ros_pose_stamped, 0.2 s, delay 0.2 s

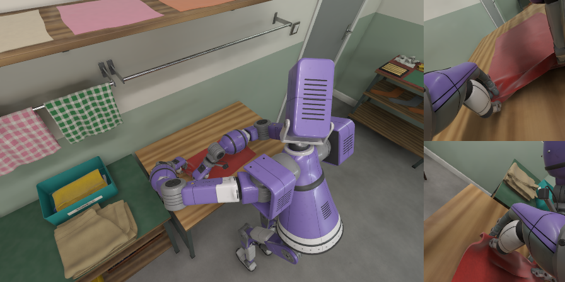R 356 257 51, 0 -1 -100, 0 100 -1, 0, tips 14 43 122, 22 56 126, 5 56 126, -12 49 122. L 513 285 15, 8 -16 -98, -41 89 -18, 13, tips 16 -37 122, 21 -64 125, 4 -65 125, -13 -65 121. Base. Camera -122 562 1052, 52 -40 -75, -59 -81 2
right_pose: {position: {x: 0.3563, y: 0.2572, z: 0.0506}, orientation: {x: 0.002, y: 1.000, z: -0.007, w: 0.002}}
right_gripper: {position: 0.0000}
right_thumb: {thumb_x: 0.0142, thumb_y: 0.0433, thumb_z: 0.1225}
right_index: {index_x: 0.0218, index_y: 0.0558, index_z: 0.1260}
right_middle: {middle_x: 0.0046, middle_y: 0.0560, middle_z: 0.1256}
right_ring: {ring_x: -0.0122, ring_y: 0.0495, ring_z: 0.1222}
left_pose: {position: {x: 0.5125, y: 0.2850, z: 0.0146}, orientation: {x: -0.213, y: 0.973, z: -0.086, w: 0.020}}
left_gripper: {position: 0.0131}
left_thumb: {thumb_x: 0.0158, thumb_y: -0.0368, thumb_z: 0.1219}
left_index: {index_x: 0.0211, index_y: -0.0643, index_z: 0.1251}
left_middle: {middle_x: 0.0038, middle_y: -0.0654, middle_z: 0.1248}
left_ring: {ring_x: -0.0126, ring_y: -0.0653, ring_z: 0.1213}
base: {forward: 0.0000, left: 0.0000, turn_left: 0.000}

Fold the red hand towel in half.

right_pose: {position: {x: 0.3566, y: 0.2575, z: 0.0501}, orientation: {x: 0.002, y: 1.000, z: -0.007, w: 0.002}}
right_thumb: {thumb_x: 0.0203, thumb_y: 0.0750, thumb_z: 0.1042}
right_index: {index_x: 0.0192, index_y: 0.0320, index_z: 0.1144}
right_middle: {middle_x: 0.0050, middle_y: 0.0437, middle_z: 0.1193}
right_ring: {ring_x: -0.0122, ring_y: 0.0495, ring_z: 0.1220}
left_pose: {position: {x: 0.5131, y: 0.2827, z: 0.0105}, orientation: {x: -0.213, y: 0.972, z: -0.098, w: 0.022}}
left_gripper: {position: 0.0094}
left_thumb: {thumb_x: 0.0159, thumb_y: -0.0404, thumb_z: 0.1215}
left_index: {index_x: 0.0207, index_y: -0.0580, index_z: 0.1235}
left_middle: {middle_x: 0.0038, middle_y: -0.0628, middle_z: 0.1243}
left_ring: {ring_x: -0.0126, ring_y: -0.0600, ring_z: 0.1213}
base: {forward: -0.0002, left: 0.0002, turn_left: 0.000}
